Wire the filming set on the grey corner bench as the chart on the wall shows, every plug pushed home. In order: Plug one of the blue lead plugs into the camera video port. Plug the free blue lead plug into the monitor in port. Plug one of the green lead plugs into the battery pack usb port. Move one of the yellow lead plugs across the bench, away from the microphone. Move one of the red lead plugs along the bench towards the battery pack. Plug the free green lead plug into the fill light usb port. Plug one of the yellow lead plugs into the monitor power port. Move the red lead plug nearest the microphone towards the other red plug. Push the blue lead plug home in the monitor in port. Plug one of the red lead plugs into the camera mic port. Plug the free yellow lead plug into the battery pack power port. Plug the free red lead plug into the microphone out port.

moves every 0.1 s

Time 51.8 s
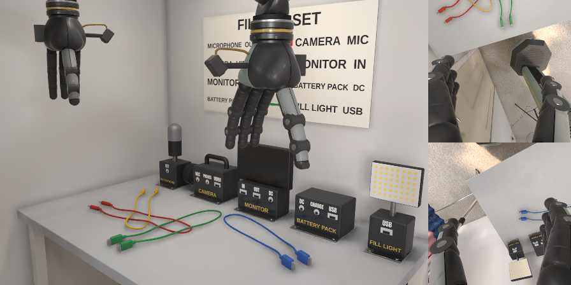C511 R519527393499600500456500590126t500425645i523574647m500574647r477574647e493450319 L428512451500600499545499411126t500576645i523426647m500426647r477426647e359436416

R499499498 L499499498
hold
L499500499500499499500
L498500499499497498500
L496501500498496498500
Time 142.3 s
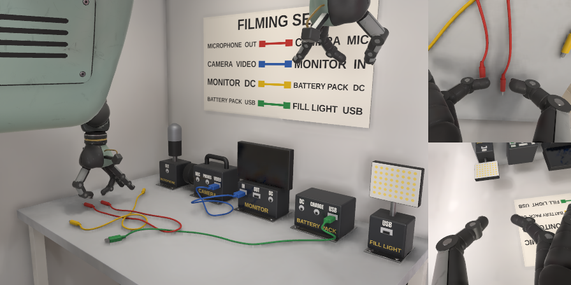C511 R560494428545573551428495570034t500473645i523600632m500525647r477603629e557419327 L419588515498600497438496422026t500523629i523397629m500479631r477398629e376470476

L513503524506498497500
L505499509
hold
L499499498
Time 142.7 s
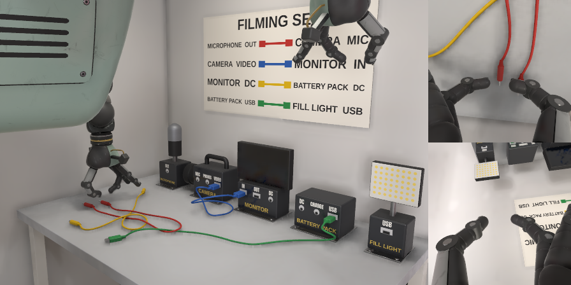C511 R560494428545573551428495570034t500473645i523600632m500525647r477603629e557418326 L422589520500600500439500421026t500523629i523397629m500479631r477398629e379470478

hold
hold
L498508500t500497499m500503500
L496516501500500499500t500498499m500503499
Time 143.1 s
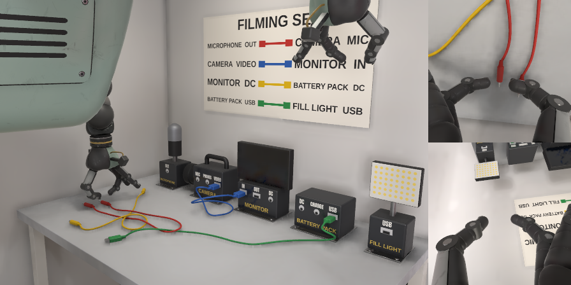C511 R560494427545573551428495570034t500473645i523600632m500525647r477603629e557418326 L421590520500600501439500421025t500522629i523397629m500479631r477398629e380471478

L497517500t500495498i500502502m500508497r500504503
L498513500t500498500i500500499m500502500r500499500
L499508499500499500500t500497500m500504501
L499504499t500497501i500499499m500503501
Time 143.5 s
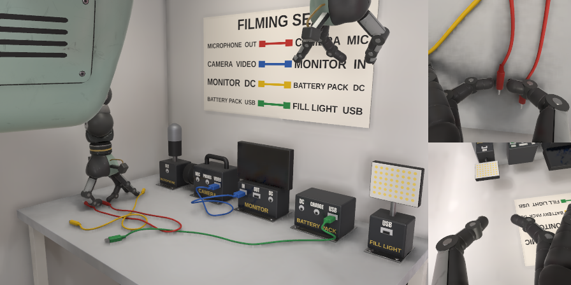C511 R560494427545573551428495570034t500473645i523600632m500525647r477603629e557418326 L421596520500600500440500420016t500518628i523400632m500485630r477398630e383473479

L498504499t500497501m500504501
Lt500496501m500505500
Lt500496500m500505500
Lt500495500m500505500
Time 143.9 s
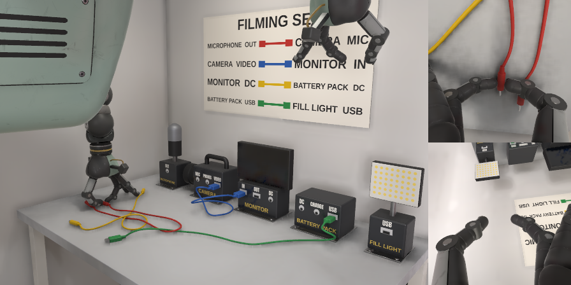C511 R560494427545573551428495570034t500473645i523600632m500525647r477603629e557418327 L421596520500600499440499420007t500515628i523399631m500490631r477398629e383473479

Lm500505500
L498502500t500499500m500503499
L498495500t500497499i500500499m500506497r500503503
L499486498i500501501r500505504
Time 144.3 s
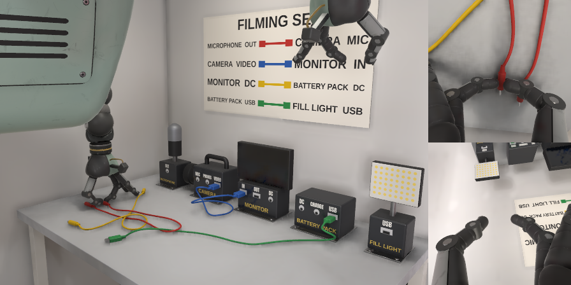C511 R560494428545573551428495570034t500473645i523600632m500525647r477603629e557419327 L420595520500600500440500420005t500514629i523401632m500492631r477398630e383473479

L503475495i500502501m500506497r500506505
L507467491t500496498i500502501m500507496r500506505
L512463486500502500500t500495498i500504503m500508496r500506505
L516462482500505500500i500506505m500508495r500507505
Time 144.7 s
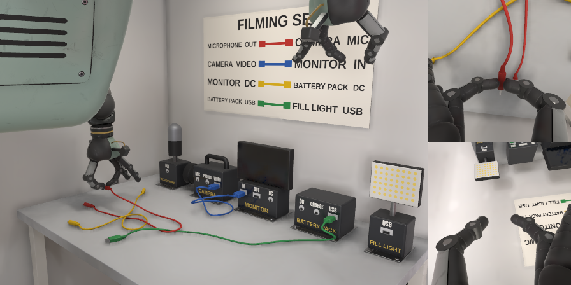C511 R560494428545573551428495570034t500473645i523600632m500525647r477603629e557418326 L424583517501600500439501421005t500514629i523404634m500492631r477405635e376469476

L519463480500511500500t500494497i500507505m500509495r500506504
L522464477500518500500t500493497i500506504m500510494
L524466475500524501500t500493496i500502501m500511493r500504502
L525467474500528501500t500492496i500503502m500512493r500504502
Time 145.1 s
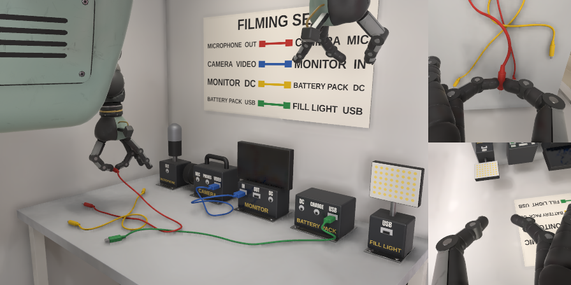C511 R560494428545573551428495570034t500473645i523600632m500525647r477603629e557418326 L433568508501600500421501439004t500514629i523410639m500492631r477411639e373466475

L525468473500530501500i500504502m500513492r500504502
L525468473500531500500t500491495m500514491r500504502
L525468473500531500500i500503502
L523470475500528501500t500491494i500504502m500515490r500503502
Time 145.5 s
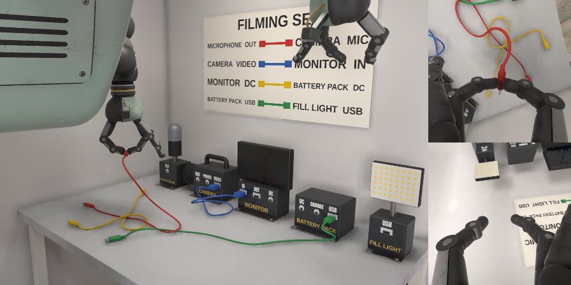C511 R560494427545573551428495570034t500473645i523600632m500525647r477603629e557418326 L445552495501600501401501486004t500514629i523414641m500492631r477416642e376465476

L514481483500518501500t500490494i500504502m500516489r500503502
hold
Lt500491494i500504502m500515490r500504502
Lt500494497i500504502m500510494
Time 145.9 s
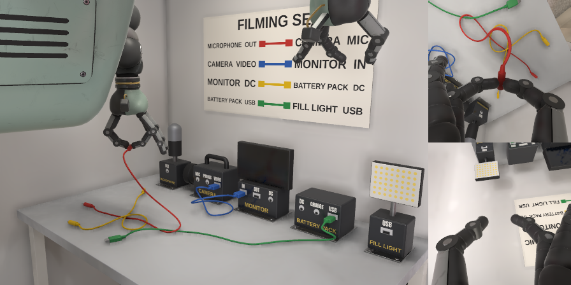C511 R560494428545573551428495570034t500473645i523600632m500525647r477603629e557418327 L448549493500600500400500496004t500514629i523418643m500492631r477419644e378464477

Lt500495497i500504502m500509495r500503501
Lr500502501
L506498492500506500500e505496502
L515498481500518500500e512495505
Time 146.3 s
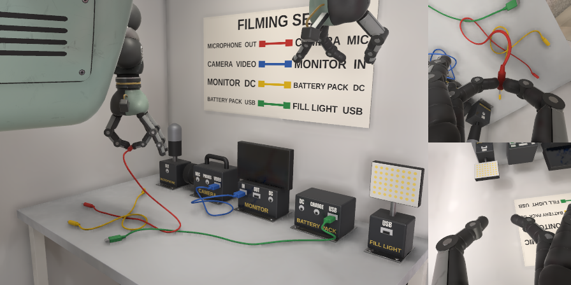C511 R560494428545573551428495570034t500473645i523600632m500525647r477603629e557418327 L450549491500600500400501504004t500514629i523422645m500492631r477422645e379463478

L523497472501528500500e520494508
L524497469501530500500
L524496468500531500500m500510494
L523497468500530501500t500493496m500511493e530487509
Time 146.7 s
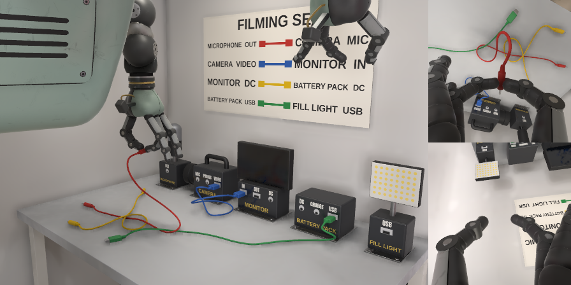C511 R560494427545573551428495570034t500473645i523600632m500525647r477603629e557418327 L460548477500600500412500548004t500514629i523422645m500492631r477422645e388461481

L523497469500530501500t500494497m500510494r500501500e532478509
L524496470500530500500t500495497m500509495e533481507
L524497468500531500500
L523498468500531500500
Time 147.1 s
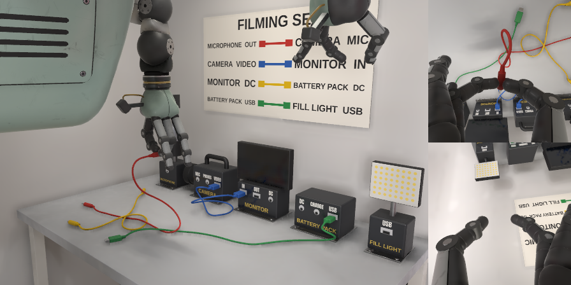C511 R560494428545573551428495570034t500473645i523600632m500525647r477603629e557418327 L471548464500600500443500582004t500514629i523422645m500492631r477423645e402454484

L524501468500531500500
L524506468500531500500
L523512468500530500500
L522518468500529500500
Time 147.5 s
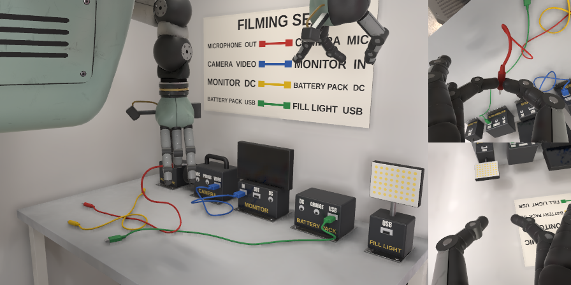C511 R560494428545573551428495570034t500473645i523600632m500525647r477603629e557418327 L481552450500600500486500599004t500514629i523422645m500492631r477423645e419453485

L522525467500529500500
L521530466500529500500m500510494r500499500
L521534466501529500500
Re500501501 L521535466501528500500t500493496m500511493e549519486
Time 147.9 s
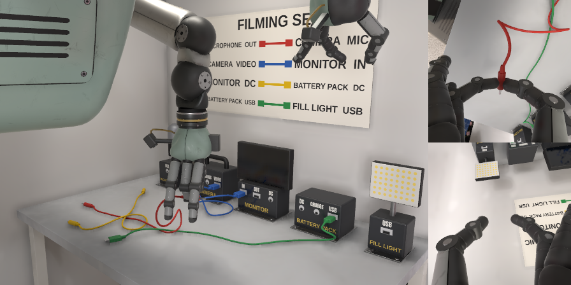C511 R560494428545573551428495570034t500473645i523600632m500525647r477603629e557418327 L491566436500600500530500595004t500514629i523422645m500492631r477422645e440460482

Re500501501 L520535467500526500500m500513492e545519484
L518534472500523499500t500491495m500514491e537520483
L516533477500518499500t500490494m500516489
L513532482500512499500m500517488
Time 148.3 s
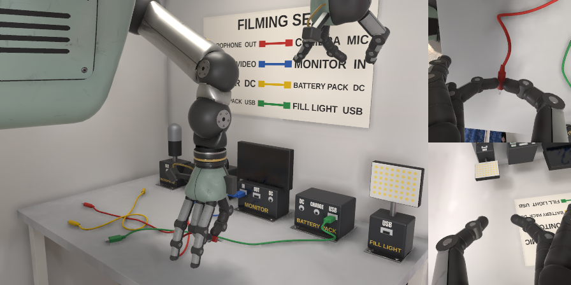C511 R560494427545573551428495570034t500473645i523600632m500525647r477603629e557418327 L498580425500600500556500583004t500514629i523422645m500492631r477422645e458469474

L510530486500506500500
L508527490500502500500
L506523494m500515490r500501500
L503518497500500499500t500492495i500501500m500514491
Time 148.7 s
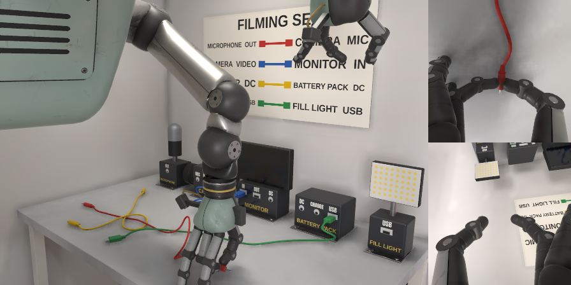C511 R560494427545573551428495570034t500473645i523600632m500525647r477603629e557418327 L502592420499600500561500579004t500514629i523422645m500492631r477422645e464478469

L500512499t500495497m500508495
L499509499t500499500i500501501m500501500r500501501
L498509499t500501500i500502501m500499500
Lr500501501
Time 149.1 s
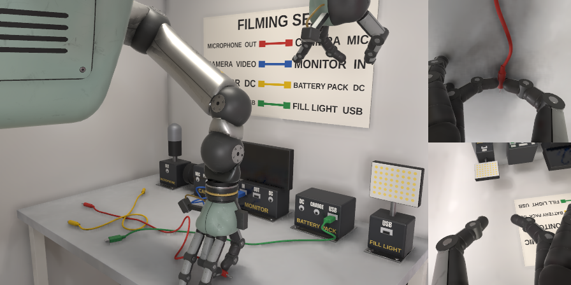C511 R560494427545573551428495570034t500473645i523600632m500525647r477603629e557418327 L503595420498600497561503579005t500514629i523419643m500491632r477419644e464479469

Lt500502500m500499500r500503501
Lt500502500i500503502m500498500
Lt500505500m500495500r500503502
Lt500507499i500495497m500491499r500495497
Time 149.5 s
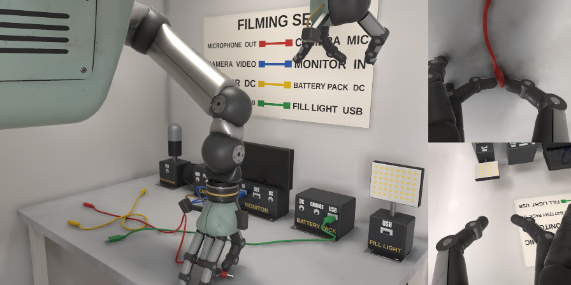C511 R560494427545573551428495570034t500473645i523600632m500525647r477603629e557418327 L503595420498600496561504579011t500517629i523418643m500488632r477419643e464480469

Lt500508500i500488493m500490499r500488493
Lt500505500i500486491r500485491
Lt500502500i500486491m500496500r500482488
Li500488491r500485488
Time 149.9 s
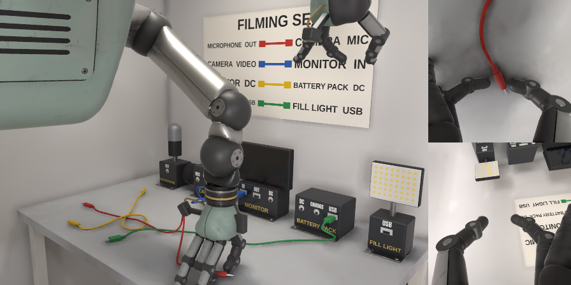C511 R561494427545573551428495570034t500473645i523600632m500525647r477603629e557418327 L502596420499600498561502579025t500523629i523405635m500480631r477404635e464481469

Li500488489r500487488
L499494499i500490491r500495496
L499484500i500498498r500501501
L498475502i500501501r500504504
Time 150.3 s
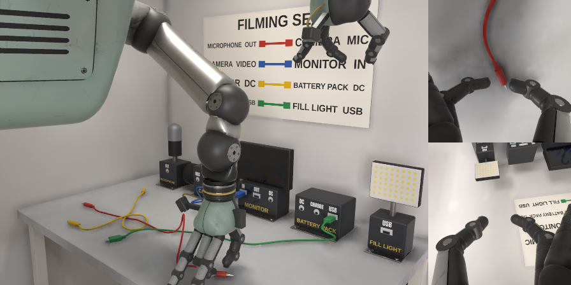C511 R560494427545573551428495570034t500473645i523600632m500525647r477603629e557418327 L502594420500600500561500579025t500523629i523395627m500479631r477394626e464479469

L494470503i500501501e495478508
L493464505500499499500i500501501r500499499
L493460506499496498500
L499455504497490495500r500498498
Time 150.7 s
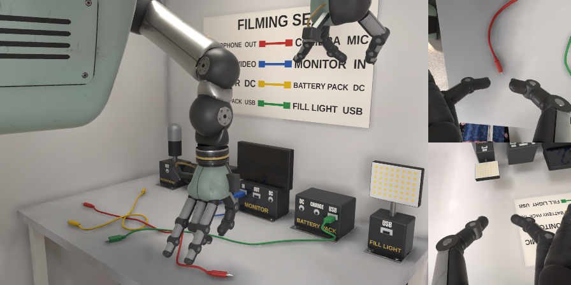C511 R560494427545573551428495570034t500473645i523600632m500525647r477603629e557418327 L500576423503600499557499582026t500523629i523397629m500479631r477398630e459469474

L509454500496484491500
L518452495494479488500
L522453492493476487500e483482507
L519463493494479489500e487485505
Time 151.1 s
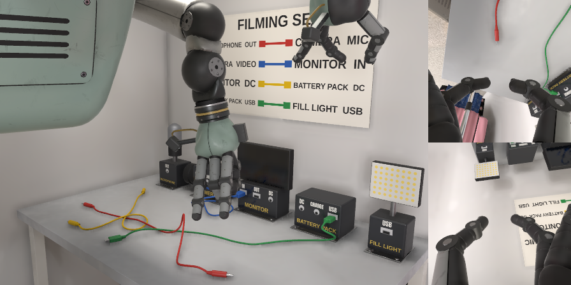C511 R560494427545573551428495570034t500473645i523600632m500525647r477603629e557418327 L508556421522597494528499596026t500523629i523397629m500479631r477399631e450460479

L510480495497489494500
hold
hold
hold
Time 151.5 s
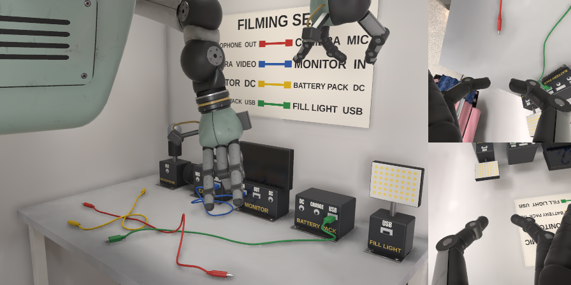C511 R560494427545573551428495570034t500473645i523600632m500525647r477603629e557418327 L510553421525597494523500597026t500523629i523397629m500479631r477399631e448458479

hold
hold
L499500499
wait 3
B498502503
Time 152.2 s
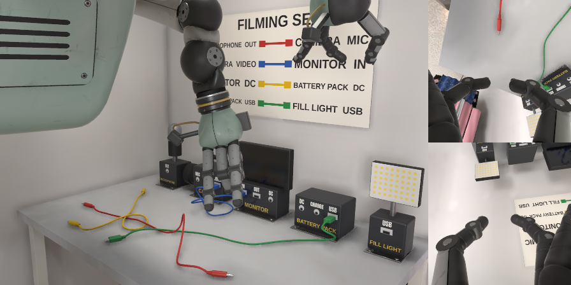C511 R560494427545573551428495570034t500473645i523600632m500525647r477603629e557418327 L510553421525597494523500597026t500523629i523397629m500479631r477399631e448458479

B489509512
B477519525
B467528536
B461533543
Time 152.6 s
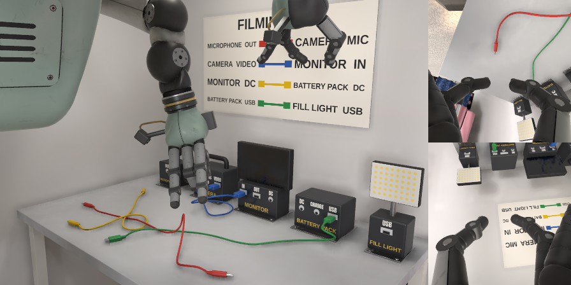C511 R540495438540573555423495563034t500473645i523600632m500525647r477603629e546418335 L490553427525597496514500599026t500523629i523397629m500479631r477399631e427458480

B461532542
B467528536
B477520525
B489509513
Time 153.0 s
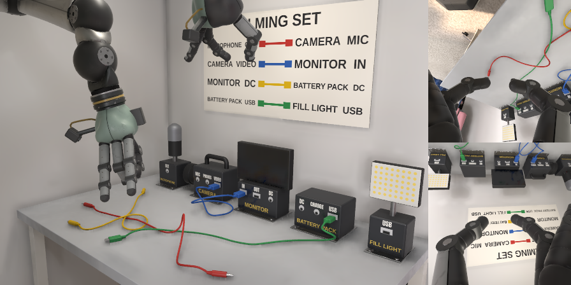C511 R510494448536573558417496556034t500473645i523600631m500525647r477603629e528418348 L462553433526596498505500600026t500523629i523397629m500479631r477399631e394458479

hold
hold
hold
hold
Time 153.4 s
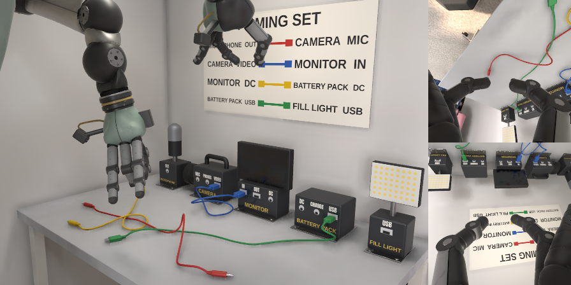C511 R515495448535574558417495556034t500473645i523600632m500525647r477603629e528419348 L466554432525597498505500600026t500523629i523397629m500479631r477399631e393458479

hold
L496499499500500499500
L500500499
hold
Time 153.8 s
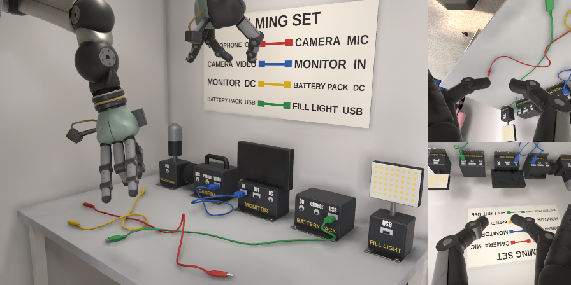C511 R512494448535573558417495556034t500473645i523600631m500525647r477603629e527418348 L463553433526597498505500600026t500523629i523397629m500479631r477399631e392458479

hold
R505516486496493501500 L488512513499492504500t500501500m500499500
R508533473491487501500 L475524527498484507500t500503500m500497500
R511541467489484501500 L471530533498481509500
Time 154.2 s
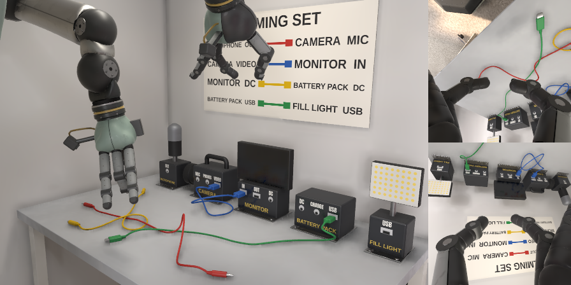C511 R515504441527579556411499545034t500473645i523600631m500525647r477603629e532423343 L457560441519598500489502599028t500524629i523397629m500478631r477399631e388461480

R511540468489484502500e522522472 L473529533498481509500t500502500
R512540469489485502500 L473529533498481509500
R511541469489484502500 L472530532499482509500
R510540470489484502500 L476531528499484508500e496510500
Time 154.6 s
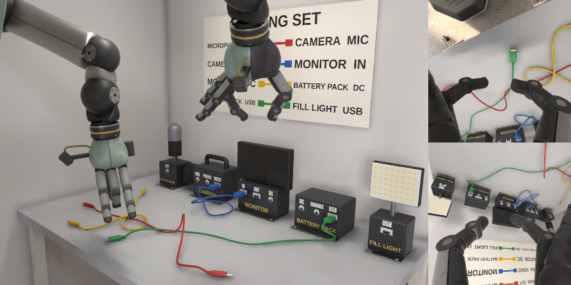C511 R519520429514587548403502525034t500473645i523600631m500525647r477603629e541432332 L447572453507600501465502594031t500525629i523397629m500477631r477399631e381467480

R511541469489484501500 L480533523499487507500e501513499
R512540469489485501500 L489534514499493504500e505518498
R511539470489485502500 L495534505500497501500e506518498
R511541469489484502500 L498522500e506513498
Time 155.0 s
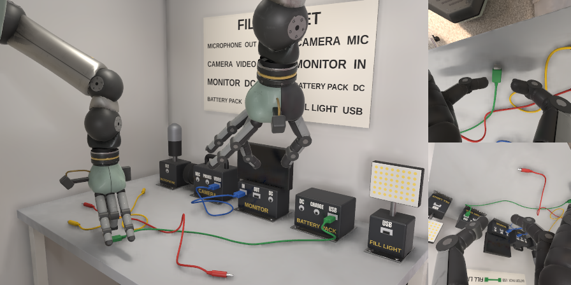C511 R524540414500594533400501498034t500473645i523600631m500525647r477603629e545440325 L440589460499600500453500588031t500525629i523397629m500477631r477399631e382474480

R510537472490485501500 L500505499
R506522482494491500500
hold
R499499499
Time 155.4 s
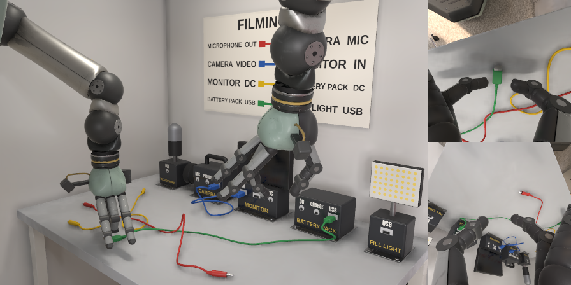C511 R527548408496597526401500487034t500473645i523600631m500525647r477603629e546444324 L441589460500600500453500588031t500525629i523397629m500477631r477399631e382475480

hold
hold
hold
hold
L499499500
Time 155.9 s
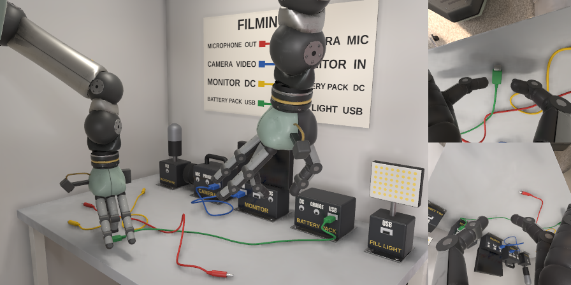C511 R526548408497597526401500487034t500473645i523600631m500525647r477603629e546444324 L441589460500600500453500589031t500525629i523397629m500477631r477399631e382475480

hold
hold
L499499499
hold
L500504498t500498500m500501500r500499499
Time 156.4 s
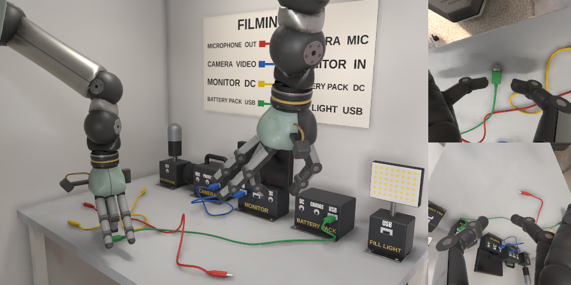C511 R526548408497597526401500487034t500473645i523600631m500525647r477603629e546444324 L441589460500600500453500589031t500525629i523397629m500477631r477399631e382475480

L501513497t500496499i500501501m500505498
L501518496t500498500i500501500m500502500r500498498
L501517497t500498500m500503499r500498498
L501511499t500496498i500502502m500506497r500501501
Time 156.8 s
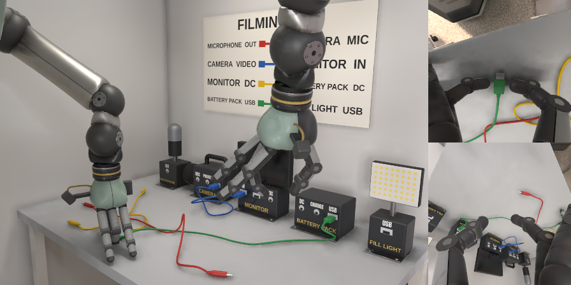C511 R526548408497597526401500487034t500473645i523600631m500525647r477603629e546444324 L441597459500600500453500588025t500522629i523401632m500480630r477400631e384479479

L500505499t500499500i500497497m500502500r500498498
L499502499t500497500i500497497m500504501
Lt500497501
Lt500496501m500504501
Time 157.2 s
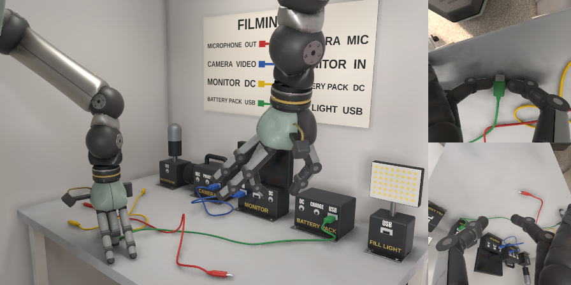C511 R526548408497597526401500487034t500473645i523600631m500525647r477603629e546444324 L441597459500600499454501589018t500519628i523400631m500484630r477400631e384480479

Lm500504501
Lt500496500m500504500
Lt500500499m500502499
L500495500t500496497i500500499m500508495r500501500
L501485499501500500500t500493495i500503503m500514492r500503503
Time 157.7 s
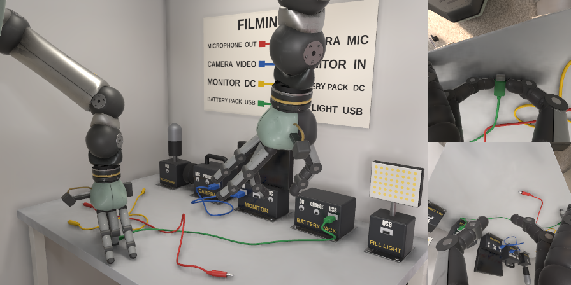C511 R526548408497597526401500487034t500473645i523600631m500525647r477603629e546444324 L441596459500600499454501589014t500518628i523401632m500486630r477401632e384479479

R500499503500502504500 L506478499504504497500t500491495i500506504m500514491r500506504
R501500509500506512500 L514476500507509493500t500491496i500506504m500514493r500505504
R502501515501509520500 L524478501510514490500t500491496i500506504r500506504
R503501521501511525500 L533480501514518486500i500507504r500507504e502492501
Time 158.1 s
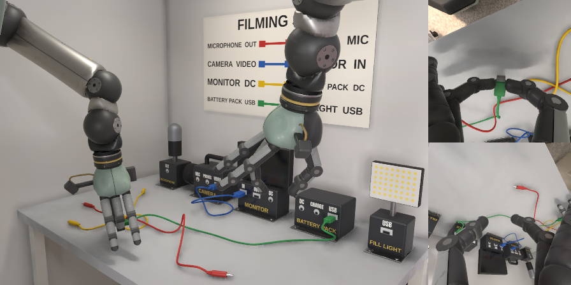C511 R527549412483595527401484495034t500473645i523600631m500525647r477603629e546448324 L448587460510599508465496593012t500517628i523408638m500487630r477407637e383475480

R504502523501513528500 L538481501516521484500i500507504m500515492e500493502
R503502524501514529500 L538481502516521483500i500507504r500506504e496496501
R502502523502513529500 L537482502515521483500i500507504r500507504e491500501
R501502523502513528500 L537482502516522483500i500507504e489503501
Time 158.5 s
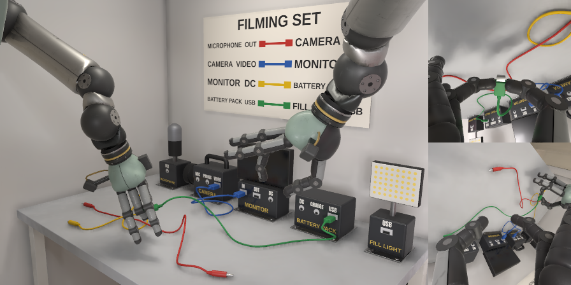C511 R528550421455583533415449511034t500473645i523600631m500525647r477603629e547459327 L463580461535591521489481598011t500516628i523415642m500487630r477414641e382473480

R501502523502514529500 L537481503516522482500r500503501e488504500
R502502524501514529500 L538481503516522482500r500502501e487511499
R502503523501513528500 L538482504516522482500r500503501e488517498
R500504524502514528500 L538482504516522482500e491521497
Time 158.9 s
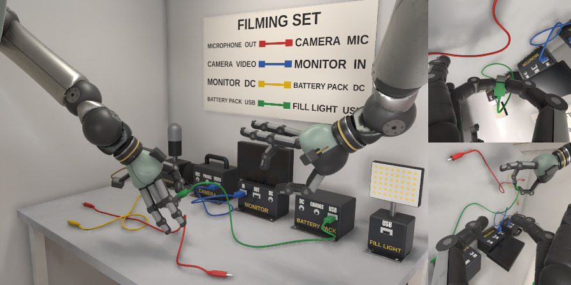C511 R528550432432557546448418525034t500473645i523600631m500525647r477603629e546475332 L481572463564573525513459590011t500516628i523421645m500488630r477419644e377477480

R500503523502514528500 L538481506516522482500e496522496
R500503523502514529500 L538481506516522481500e505516497
R499503523502513528500 L538482505516522481500
R497504523502513527500 L540482505517523481500
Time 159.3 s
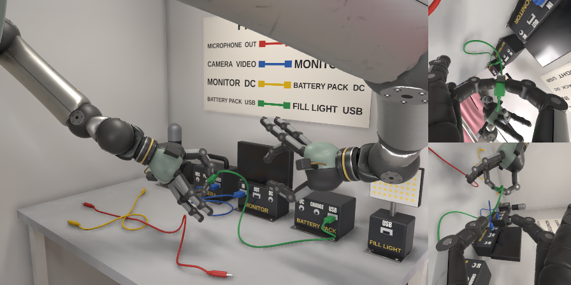C511 R529551444426521564498404529034t500473645i523600631m500525647r477603629e540495336 L500563465588545513525431568011t500516628i523421645m500488630r477422645e379483479

R492502525501511521500 L540482506516523482500
R482502527501507513500 L540482506516523482500
R481500522501503506500 L530486504513518486500
R489500510 L513493501
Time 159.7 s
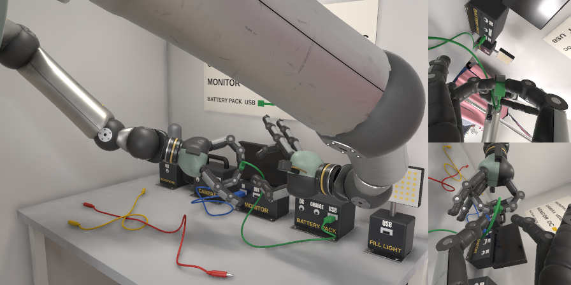C511 R524552455430504571522406527034t500473645i523600631m500525647r477603629e532506342 L516556467597523493524414544011t500516628i523421645m500488630r477422645e390488476

R497498501 L502497499501502498500
L499498498
hold
hold
